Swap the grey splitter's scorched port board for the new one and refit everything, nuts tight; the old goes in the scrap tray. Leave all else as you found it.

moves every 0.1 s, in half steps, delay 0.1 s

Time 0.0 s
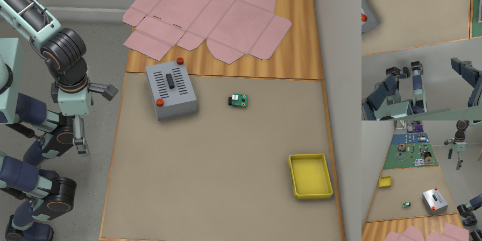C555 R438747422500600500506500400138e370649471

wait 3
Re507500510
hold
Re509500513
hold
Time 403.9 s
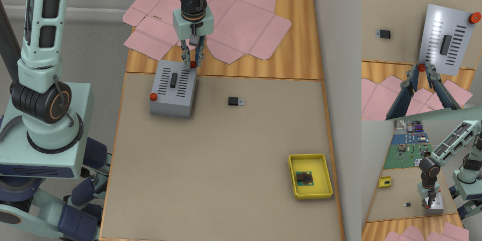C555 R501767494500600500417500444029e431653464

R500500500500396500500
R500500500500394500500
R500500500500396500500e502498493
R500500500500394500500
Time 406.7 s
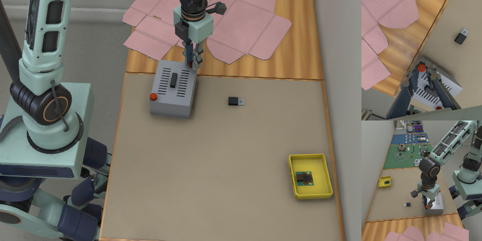C555 R501767494500600500542500409020e433652460

R500500500500606500500
R500500500501604502500
R500500500500606500500
R500500500500606500500e490502517
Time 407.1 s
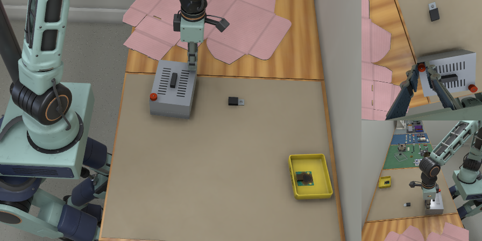C555 R501767494500600500465500406020e432653462

R500500500500606500500
R500500500500606500500
R500500500500600500500
R500500500500570500500
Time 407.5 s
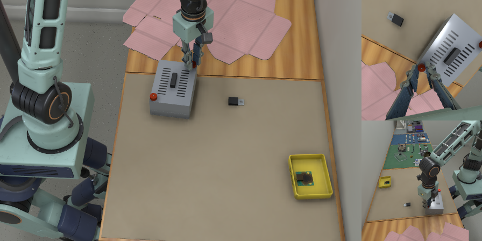C555 R501767494500600500409500458020e430653465

R500500500500528500509
R500500500500468500500
R500500500500420500500
R500500500500398500500
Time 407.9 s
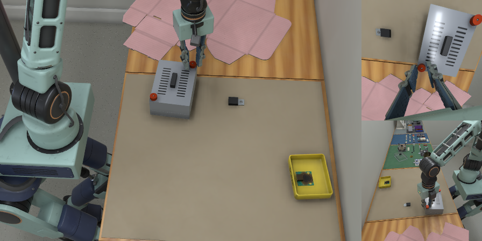C555 R501767494500600500412500453029e431653465

R500500500500394500500
R500500500500394500500
R500500500500394500500
R500500500500396500500
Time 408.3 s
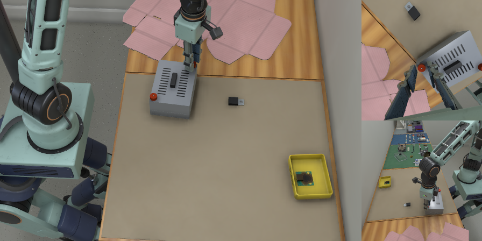C555 R501767494500600500472500404029e433653461

R500500500500396500500e502498493
R500500500500394500500
R498500501500394500500
R500500500500394500500
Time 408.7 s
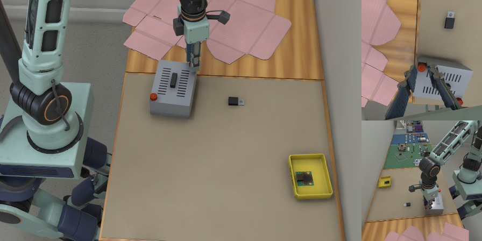C555 R501767494500600500548500412029e433652459

R500500500500394500500
R500500500500396500500
R500500500500394500500
R500500500500394500500
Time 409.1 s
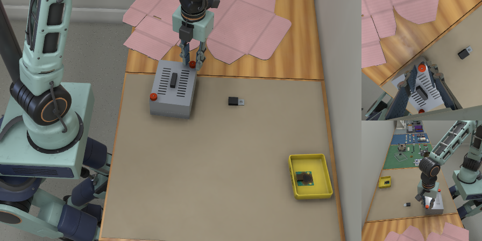C555 R501767494500600500596500473029e435652457

R500500500500396500500
R500500500499396498500
R500500500499400498490e500500497
R500500500500430500500
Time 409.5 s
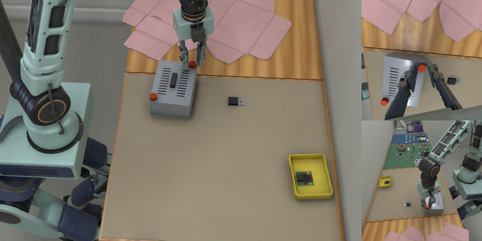C555 R501767494500600500587500548029e436652455

hold
R500500500500530500500
R500500500500580500497
R500500500500602500500
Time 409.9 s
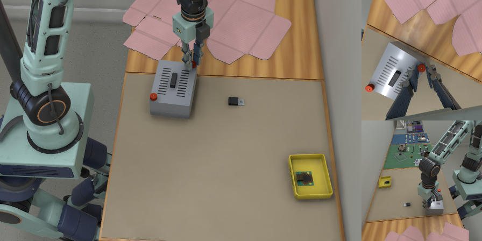C555 R501767494500600500586500551019e436652456

R500500500500606500490
R500500500500606500491
R500500500500606500491
R500500500500604500510
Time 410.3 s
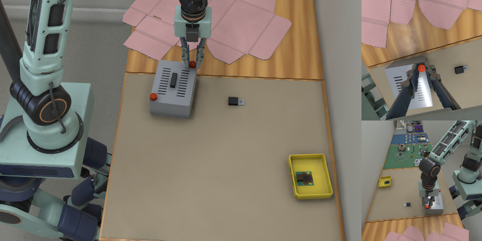C555 R501767494500600500597500475018e435652458

R500500500500604500500e491500514
R500500500502606499497
R500500500502606499490
R500500500501606502500
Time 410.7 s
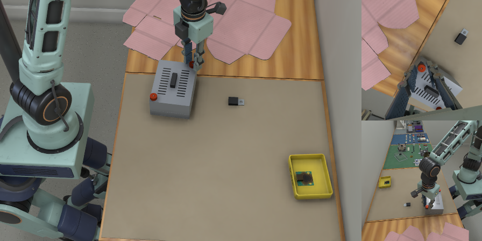C555 R501767494501600500542500409020e433652460

R500500500501606502500
R500500500500606500500
R500500500500604500500
R500500500500568500500
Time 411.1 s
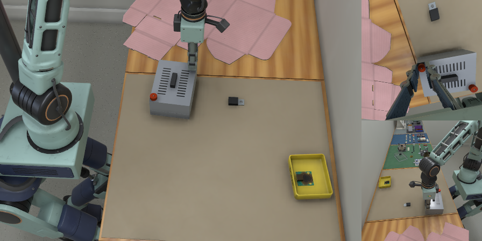C555 R501767494500600500474500404019e432653462

hold
R500500500500504500500
hold
R500500500500500500509
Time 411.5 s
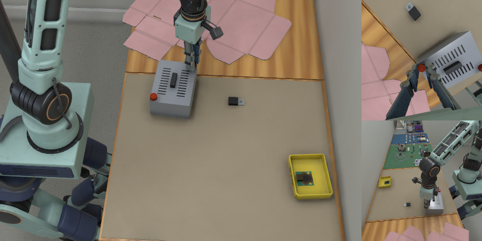C555 R501767494500600500454500411019e432653462

R500500500500472500500
R500500500500430500500
R500500500500404500500
R500500500500398500500
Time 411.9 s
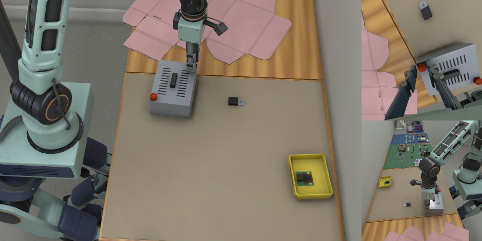C555 R501767494500600500495500400028e433652461

R500500500500396500500
R500500500500396500500
R500500500500396500500
R500500500500396500500
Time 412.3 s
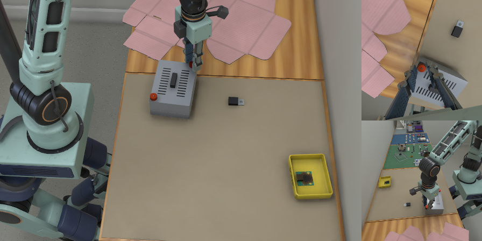C555 R501767494500600500567500426028e434652458

R500500500499396498500
R500500500499398498500
R500500500498396501500
R500500500498396501500
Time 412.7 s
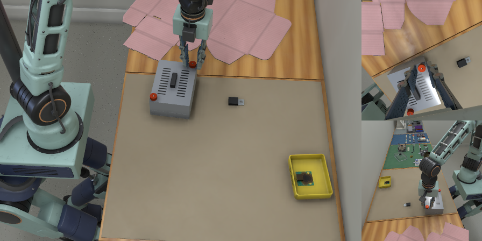C555 R501767494500600500600500505028e436652456

R500500500500396500500e500500497
R500500500500396500490
R498500501500418500500
R500500500500452500500
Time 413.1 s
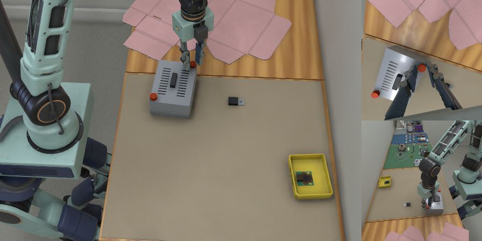C555 R501767494500600500579500562021e436652455

R500500500500506500500
R500500500500564500500
R500500500500596500500
R500500500500606500500
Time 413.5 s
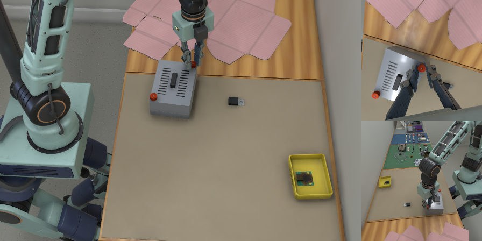C555 R501767494500600500595500532020e436652456

R500500500500606500500
R500500500500606500500
R500500500500604500500
R500500500502606499500
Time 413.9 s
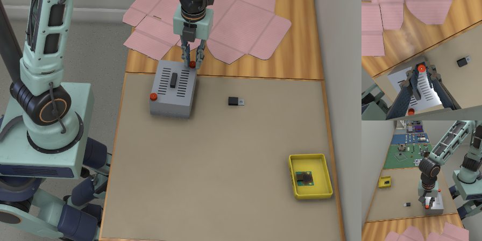C555 R501767494500600500589500455020e435652458

R500500500502606499500
R500500500500606500500e492500516
R500500500500606500500
R500500500500606500500
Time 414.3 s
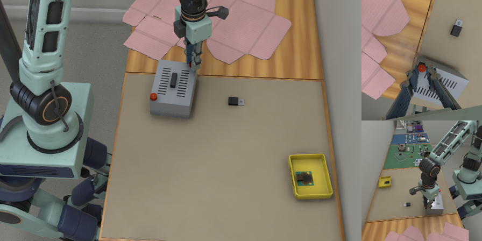C555 R501767494500600500531500405020e433652460

R500500500501606502500
R498500501501604502500
R498500501500606500500
R498500501500604500500
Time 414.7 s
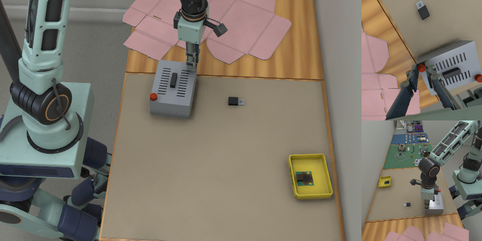C555 R501767494500600500454500411020e432653462

R500500500500606500500
R500500500500604500500e489504515
R500500500500582500500
R500500500500546500509
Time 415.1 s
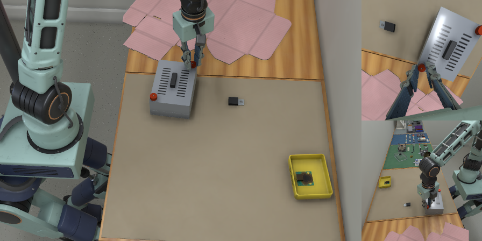C555 R501767494500600500407500465019e431653465

R502500499500494500500
R500500500499438498500
R500500500499404498500
R500500500500394500500
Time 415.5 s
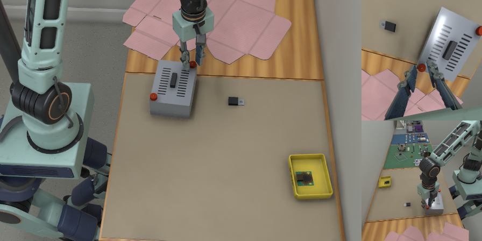C555 R501767494500600500424500436029e431653463

R502500499500394500500
R500500500500394500500
R500500500500394500500
R500500500500394500500
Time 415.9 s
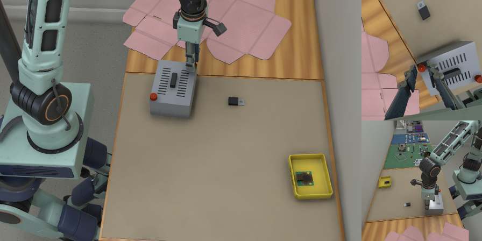C555 R501767494500600500502500400029e433652460

R500500500500394500500
R499500498498394501500
R500500500498396501500e503500498
R500500500500394500500
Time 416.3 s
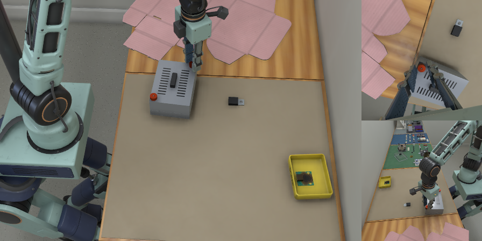C555 R501767494500600500573500431029e434652459

R500500500500394500500
R500500500500394500500
R500500500500396500500
R500500500500396500500
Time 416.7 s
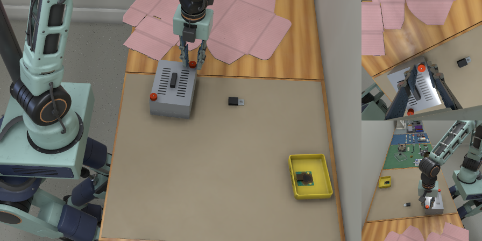C555 R501767494500600500600500493029e435652456

R500500500500394500500
R500500500500394500490
R500500500499416498500
R500500500499452498500
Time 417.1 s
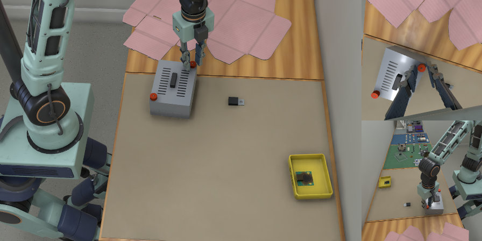C555 R501767494500600500578500562020e436652454

R498500501500508500500
R500500500501564502500
R500500500500596500500
R500500500500604500500e492500516
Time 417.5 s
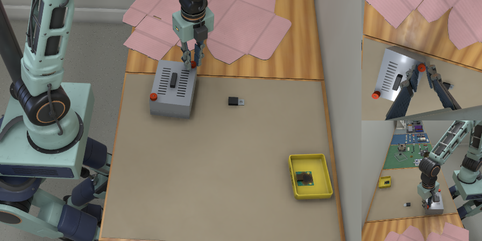C555 R501767494500600500595500532020e436652455

R501500502500606500497
R501500502500604500496
R500500500500606500509
R500500500502606499490
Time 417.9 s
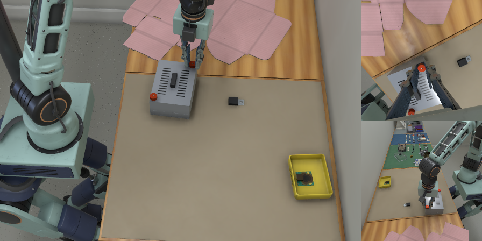C555 R501767494500600500589500455019e435652458

R500500500502606499500
R500500500500606500500
R500500500500606500500
R500500500500606500510
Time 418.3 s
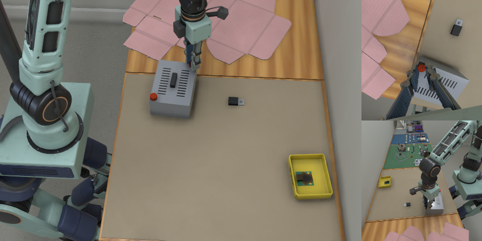C555 R501767494500600500531500405018e434652460

R500500500500606500500
R500500500500604500497e492502516
R500500500502604499490
R500500500502606499500
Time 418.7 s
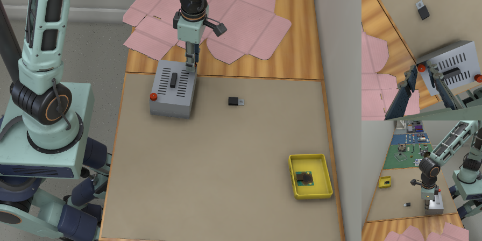C555 R501767494500600500454500411020e432653462

R500500500500606500500
R500500500500604500500
R500500500500582500500
R500500500500540500500
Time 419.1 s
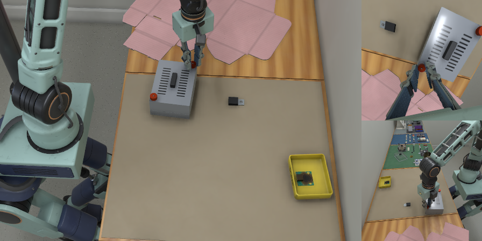C555 R501767494500600500406500467019e431653465

hold
hold
R500500500500452500509
R500500500500404500500
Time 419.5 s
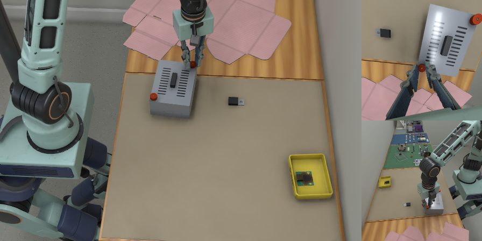C555 R501767494500600500416500446022e431653464

R500500500500384500500
R500500500500384500500
R500500500500382500500
R499500498500382500500
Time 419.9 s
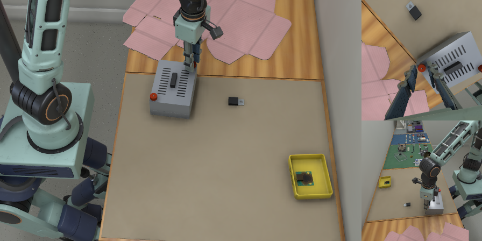C555 R501767494500600500487500401028e433652461

R500500500500382500500
R500500500498382501500
R500500500498382501500
R500500500500384500500
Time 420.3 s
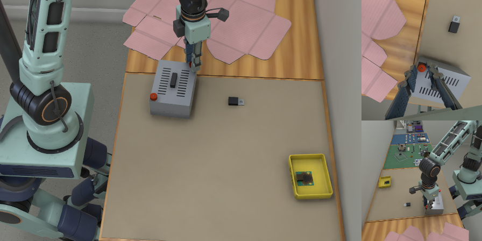C555 R501767494500600500568500427028e435652458

R500500500500384500500
R500500500500384500500e502500496
R500500500500384500500
R500500500500384500500
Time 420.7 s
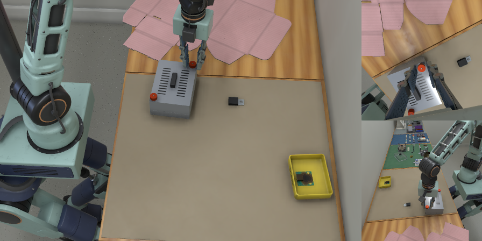C555 R501767494500600500600500505028e435652456

R502500499500384500500
R500500500500390500490
R500500500499424498500
hold
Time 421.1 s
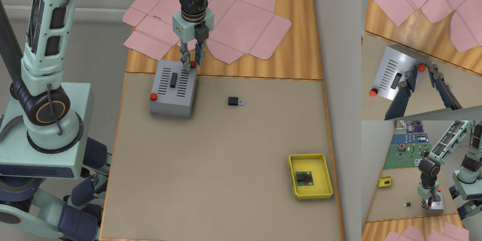C555 R501767494500600500577500564022e437652454

R500500500500526500500
R500500500500572500500
R500500500500594500500
R498500501500598500500
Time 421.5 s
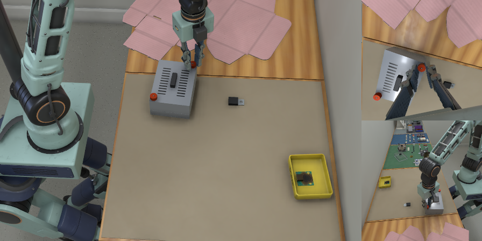C555 R501767494500600500596500529019e436652455

R500500500500598500500
R500500500500598500500
R500500500501596502500
R500500500503596500500e492500513
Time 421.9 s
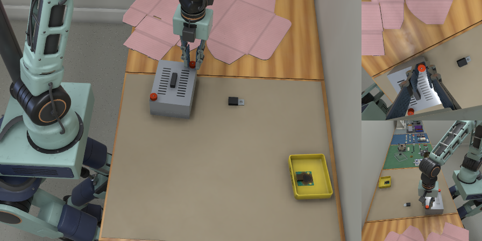C555 R501767494500600500591500458021e436652457

R500500500500598500500
R500500500499592498500
R500500500500562500500
R500500500500534500500
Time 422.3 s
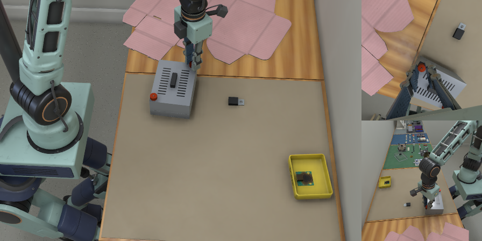C555 R501767494500600500549500413020e434652459

R500500500500514500500
hold
hold
R500502500500500500490
R500506500500506500490
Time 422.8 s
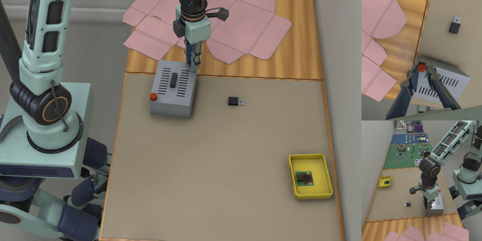C555 R501767494500600500543500410020e434652459

R500510500500534500490
R500512500500564500500
R500514500500578500500
R500512500501582502500
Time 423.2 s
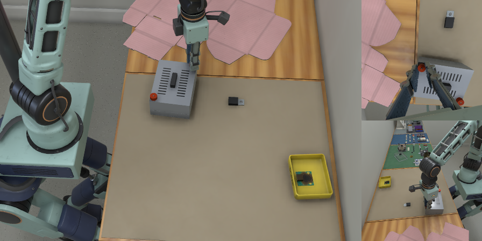C555 R501767494500600500514500401020e434652460

R500510500501584502500
R500508500500578500500
R500508500500548500500
R500508500500520500500
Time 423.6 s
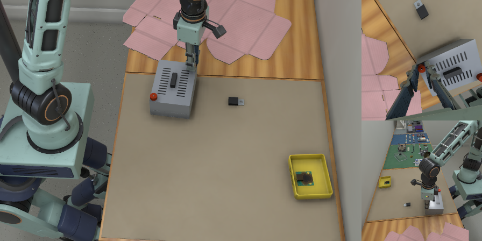C555 R501768494500600500459500409018e433653462

hold
hold
R500506500500516500500
R500506500500526500500
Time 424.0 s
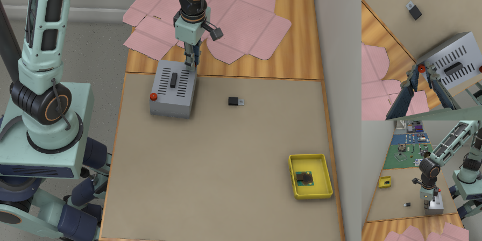C555 R501768494500600500454500411018e433653462

R500506500500520500500
hold
hold
R498500501
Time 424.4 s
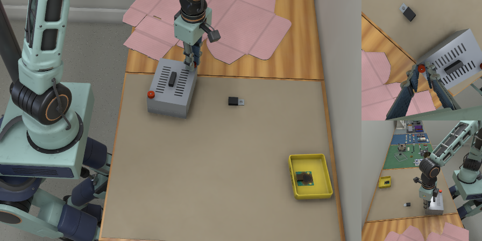C555 R501768494500600500445500417018e433653462

R497494500500500500512
hold
hold
hold
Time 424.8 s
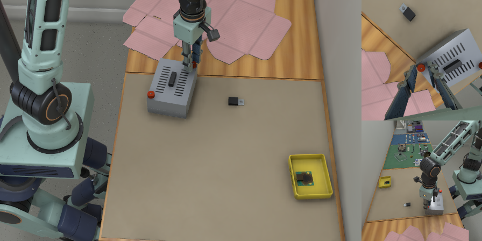C555 R501767494500600500445500417030e432652461

hold
hold
R500480500500504500500
R498464497500510500496
R488466487500530500500
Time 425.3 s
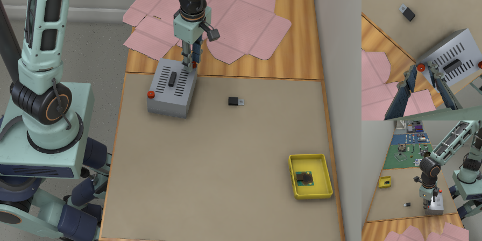C555 R501764494500600500443500418030e431651460

R477478479501554502500
R473490473501566502500
R471496471500570500500
R470500473498572501500
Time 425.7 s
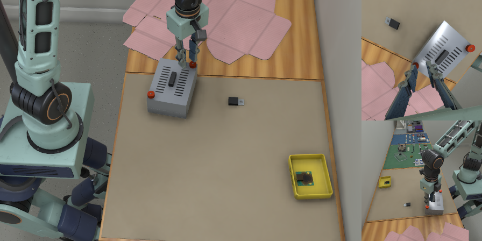C555 R496760489500600501415500447026e425649454

R470500473498572501500
R471502471500572500500
R471502474500568500500
R476506478500554500500
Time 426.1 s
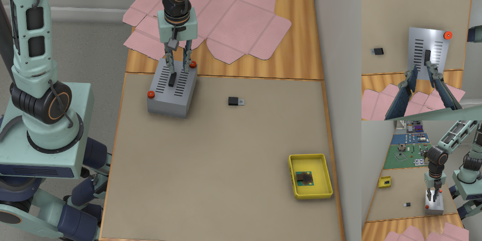C555 R490760483500600500400500498026e420647447

R484508485500536500500
R492506493498520501500
hold
hold
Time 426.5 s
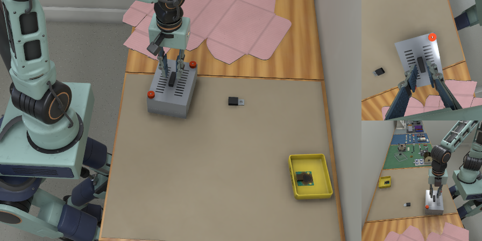C555 R487761480500600500402500522026e419647445

hold
R500516500501498502500
R502530499
R502528499
